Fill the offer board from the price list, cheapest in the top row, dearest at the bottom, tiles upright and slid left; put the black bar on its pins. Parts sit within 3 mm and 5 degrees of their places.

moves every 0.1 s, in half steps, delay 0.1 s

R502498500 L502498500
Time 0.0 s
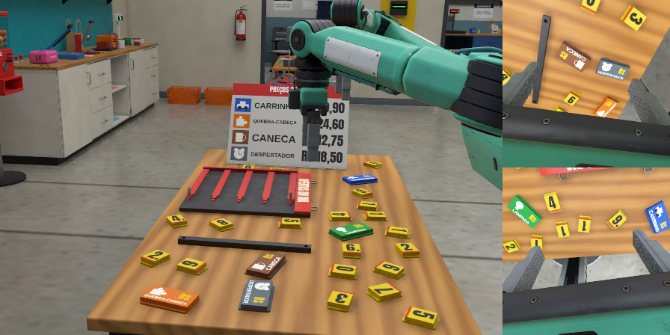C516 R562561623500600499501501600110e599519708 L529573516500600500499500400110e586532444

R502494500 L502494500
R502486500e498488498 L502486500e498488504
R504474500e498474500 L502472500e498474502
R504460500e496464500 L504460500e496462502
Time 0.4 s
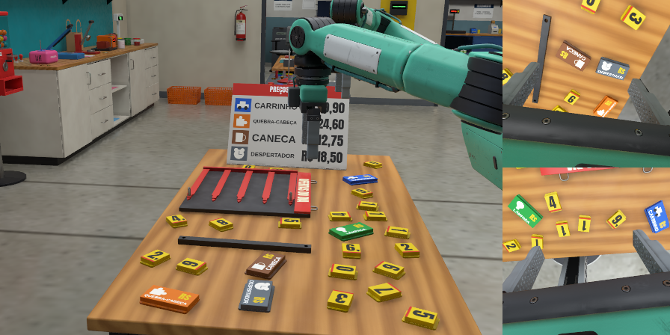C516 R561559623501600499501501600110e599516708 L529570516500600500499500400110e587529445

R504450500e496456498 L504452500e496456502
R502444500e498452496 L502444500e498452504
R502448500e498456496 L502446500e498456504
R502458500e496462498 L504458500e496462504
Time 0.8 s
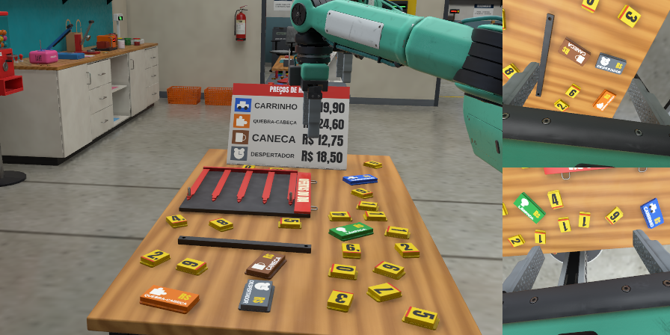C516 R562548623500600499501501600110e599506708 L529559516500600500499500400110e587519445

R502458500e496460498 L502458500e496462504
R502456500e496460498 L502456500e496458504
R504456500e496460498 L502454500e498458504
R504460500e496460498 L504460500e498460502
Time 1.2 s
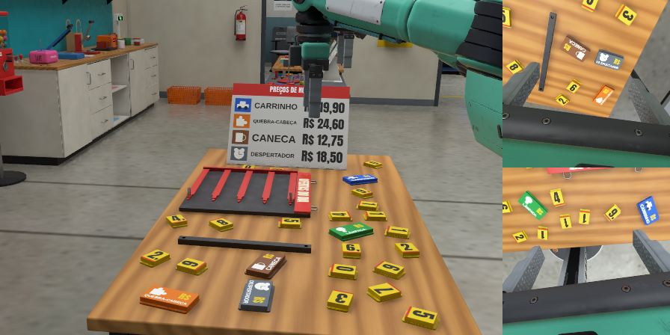C516 R562539623501600499501501600110e599498708 L529550516500600500499500400110e586510445

R502458500e498458498 L504458500e498460502
R502458500e496460498 L502458500e496462504
R502456498e496460498 L502454500e496460504
R502458500e496460498 L502458500e498460502
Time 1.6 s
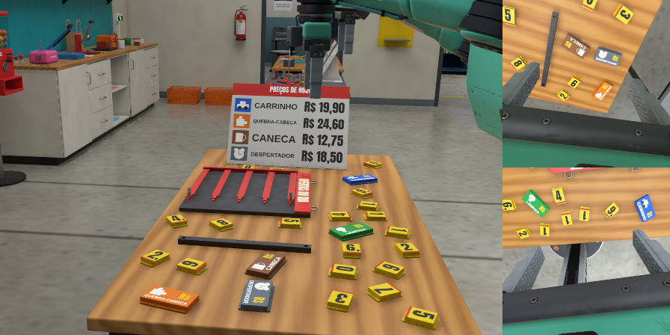C516 R561529623501600499501501600110e599489708 L529540516500600500499500400110e586501445

R504458500e498460498 L504458500e498460502
R504462500e496462500 L504462500e498462502
R504470500e496466500 L502470500e496466502
R502484500e496480500 L502484500e496480502
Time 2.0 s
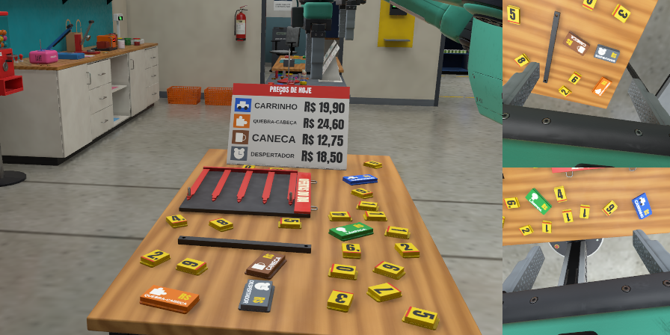C516 R562522623501600499501501600110e599480708 L529534516500600500499500400110e586493445

hold
hold
hold
hold
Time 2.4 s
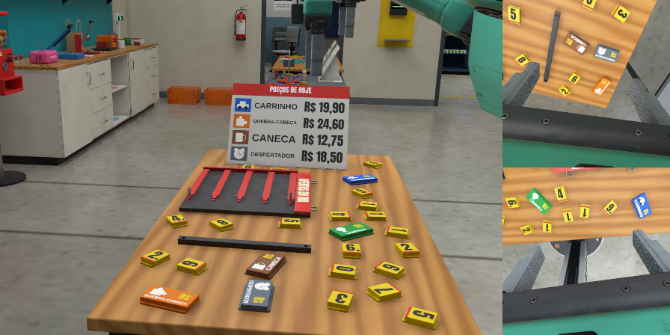C516 R561522623501600499501501600110e599479708 L529534516500600500499500400110e586492444

R504498500500502500500 L504498498
R506506504500512502500 L500506496500492500500
R507518511502522502500 L496514496500484500500
R511528519502536500500 L494524494500474502500
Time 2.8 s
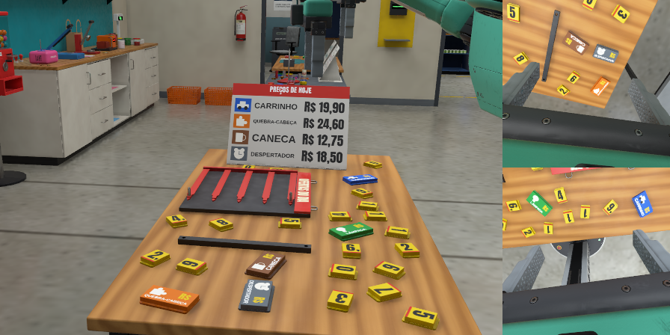C516 R562524624500600500509500600110e600480709 L528535516500600500505500400110e586493444

R512538523500548500500 L495532492500466502500
R516546525498558500500e522516524 L493540489500460500500
R516552527500564500500e524514526 L491546487500456500500
R516554529500566502500 L491548485500454500500
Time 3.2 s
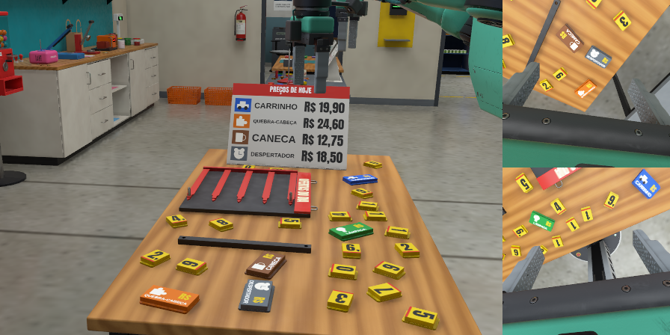C516 R565534630500600500548500587110e605483714 L526544514500600500533500406110e587496443

R516556529500566502500 L491548487500454500500
R518556529500568500500 L491548487500454500500
R516556529500568500500 L491548487500454502500
R516558527500568500500e521522520 L491548487500452502500e498514500
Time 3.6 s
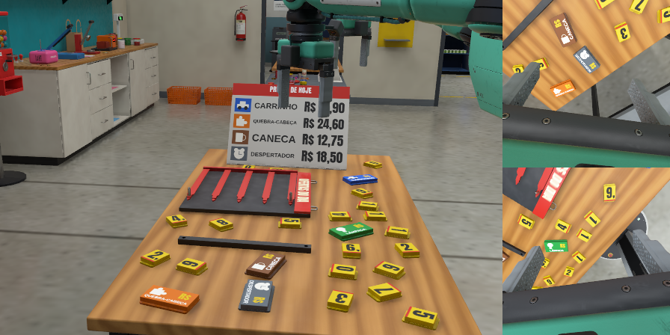C516 R568548637500600500588500548110e610489719 L523556510500600500566500425110e587501442

R516556527500568500500e523520518 L491548487500452500500e494512500
R516556527500568502500e523522520 L491548487500454500500
R516556527500566502500 L491548489500454500500
R516556527500566500500 L491548489500454502500
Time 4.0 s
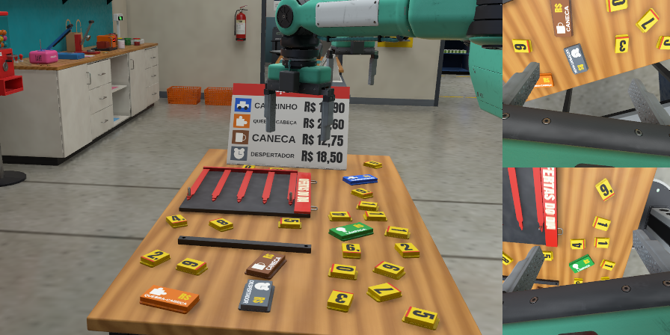C516 R571559642500600500600500505110e615494724 L521566508500600500586499449110e586504442

R516556527500568500500 L491548487500454502500
R516558527500568500500 L491548487502454500500
R516556527500568500500e521522514 L491548487502454500500
R514556529500568502500 L491550487500454500500
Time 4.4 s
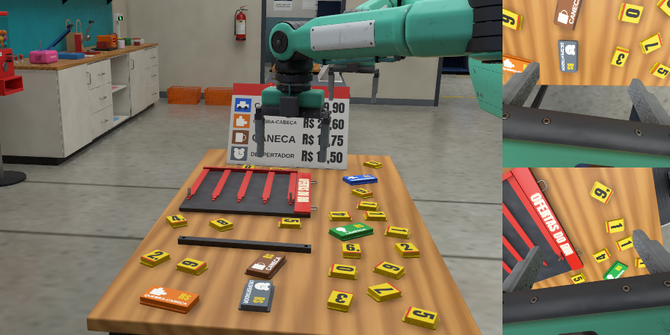C516 R573572648501600500590499456110e620501727 L519577506500600500598500482110e586509442

R514556529500566502500 L491548487500454500500
R516556527500566500500 L491548487500454502500
R518554527500568500500 L491548487500454502500e491516507
R518556527500568500500 L489548487500454500500
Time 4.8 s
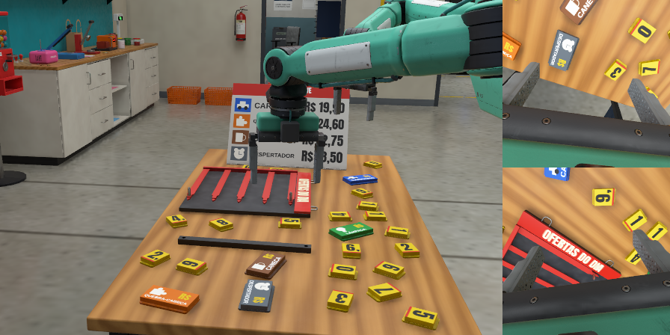C516 R577585655500600500552500414110e626506730 L516589503500600500598500521110e585513442

R516556529500568502500 L489548485500454500500
R516556529500568502500 L491550485500454500500
R516554529500568500500 L489548485500452502500
R518554531500566500500 L489546485500452502500
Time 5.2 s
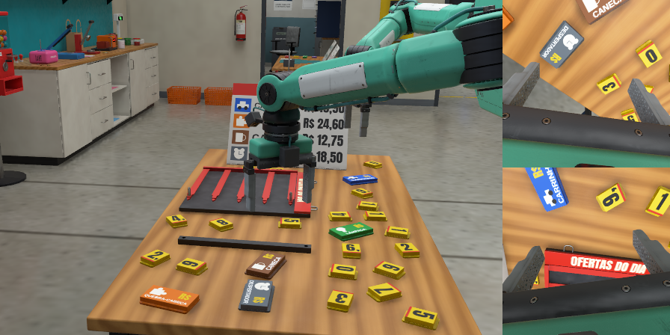C516 R579597660500600499510499400110e631512732 L513598500500600500587500550110e584518444

R518554531502566500500 L489548485500454500500
R518552531502568500500 L489546485500454500500
R518552533500568502500 L487546485500454502500
R517552535500568502500 L487546483500454502500
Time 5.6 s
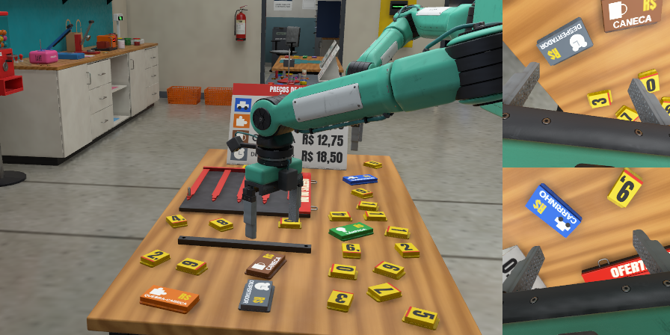C516 R583609667500600500460500408110e637516734 L510609497500600500564500577110e582523446

R521550536500568500500 L487546483500454500500e487520517
R521548536500566500500 L487546483500454500500
R519546538500566500500 L485544483500454502500
R517540535500560500500 L485538481500458500500
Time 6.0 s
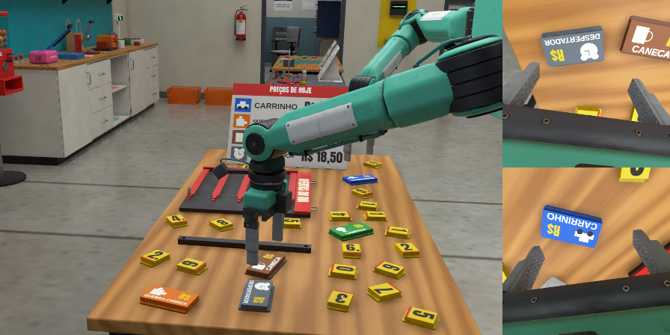C516 R587621677500600500417500444110e643519735 L507620493500600500530500595110e581528449

R518532531500550500500 L487530483500466500500
R514522523502536502500 L491522487500476500500
R511514515502524502500 L495514492500484502500
R507504509500512500500 L498506494500492502500
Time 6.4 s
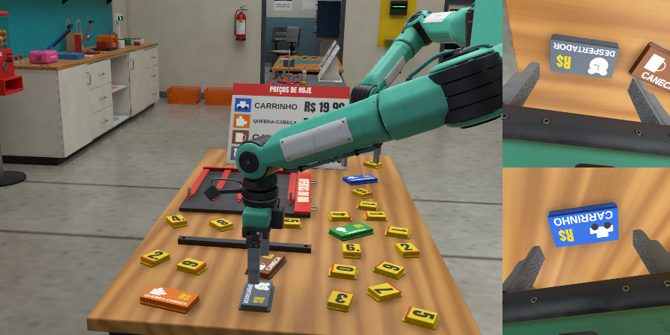C516 R589625681500600500407500464110e646520735 L504625491500600500515500599110e579531451

R504500502
L502498498500500500500
hold
hold
hold
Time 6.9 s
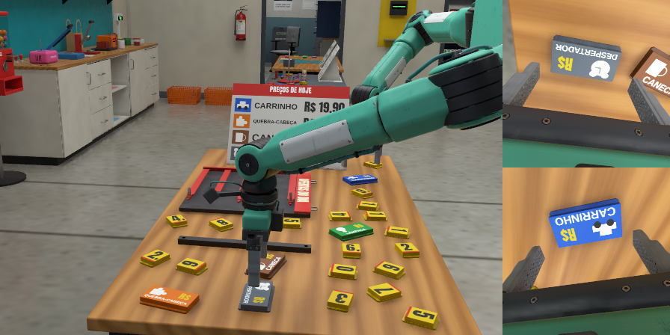C516 R589626681500600500406500466110e647520735 L504625491500600500513500599110e579531451

R502496498 L504496498
hold
R504496498
hold
R502498498
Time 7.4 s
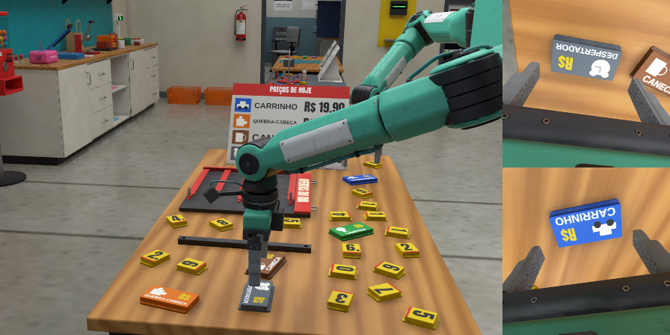C516 R590625681500600500406500466110e647520735 L504625490500600500513500599110e580531450

hold
R500514496 L502514498
R501540490 L500542498
R501554490500498500500 L500560498
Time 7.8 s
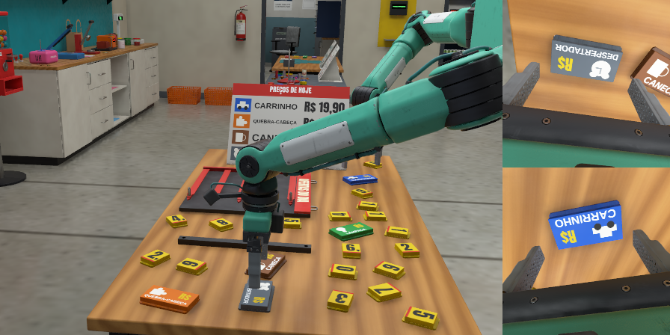C516 R590629680500600500406500466110e643521735 L505629490500600500514500599110e579533452

R500554494 L500560498
R500538496 L502542498
R502518498 L504520498
R504504498500500502482 L502504500500500502482
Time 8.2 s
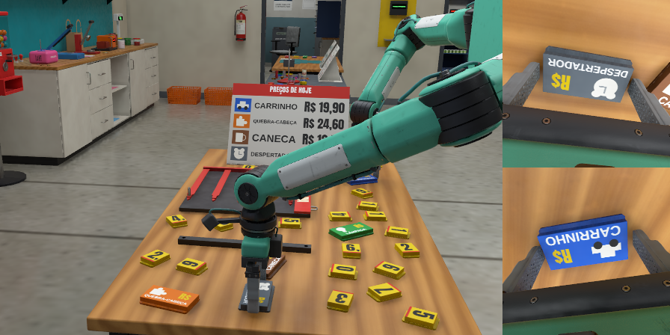C516 R589638680500600500406500465110e638524733 L504639490500600500514500599110e578539455

hold
R502498500
hold
hold
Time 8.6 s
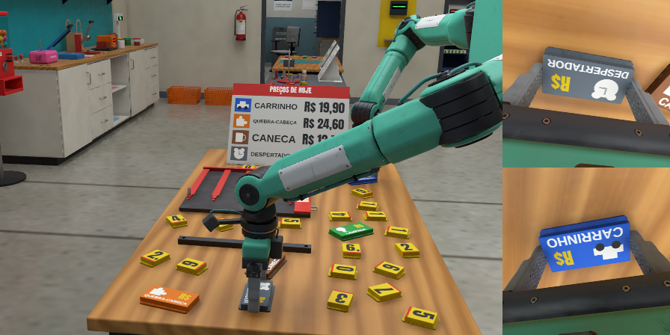C516 R589638680500600499406499465099e638524734 L504639490500600500514500599100e578539455

hold
R502486498500500500490 L502488498500500500490
R502466498 L502466498
R502448496502496500500 L506446502
R501440492500488500500 L509436513
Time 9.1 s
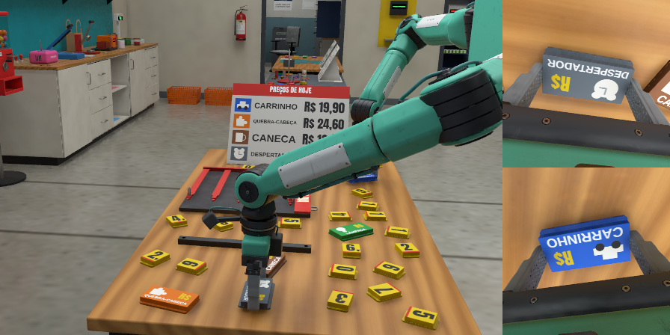C516 R589634680499600499406499465099e642522734 L504634490500600500514500599099e579535452

R497444486500474500500 L516442525500498500500
R494454477500460500500 L523454542500496500500
R490468471500448500500e474494496 L530470554500496498500e494480506
R487482465500438500500 L533480565502496498500e489484511
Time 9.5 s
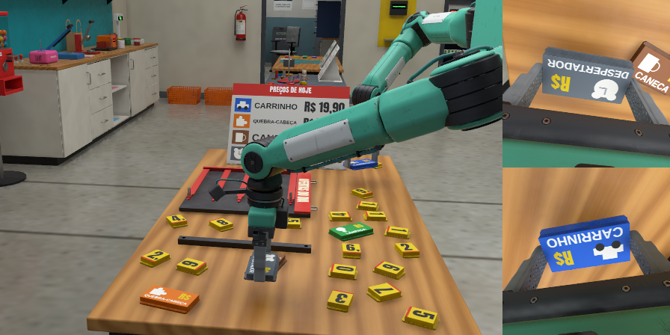C516 R588623676499600500417499444099e642520735 L508623497499600500512501599099e579530451

R487492463500434500500 L535490571502494500500
R489496463500432500500 L537496571500494500500
R489496463500432500500 L539498571500496500500
R487496463500432500500 L539498571500496500500
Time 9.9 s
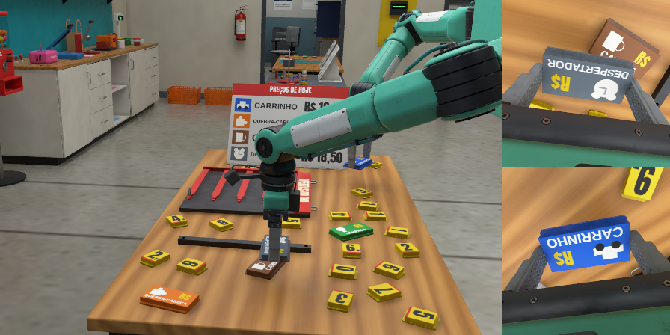C516 R585621669500600500454499411099e634520733 L515622512500600500508500600099e577529454

R487496463500432500500 L539500571500494500500
R487496463500432500500e449500482 L537502571
R489496463500432500500e447496480 L537502571502496500500
R487496463500432502500e447494478 L537502571502494500500
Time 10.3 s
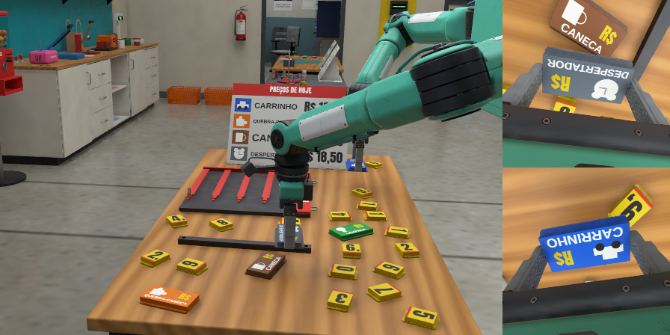C516 R581621660500600500510500400099e624520729 L524622530500600500504500600099e573530459

R489496461500432502500 L537504571500494500500
R489496461500432500500 L539506571500496500500
R489498463500432500500e456506477 L535506565500496500500
R487496463500432500500e463514479 L532506557500496500500
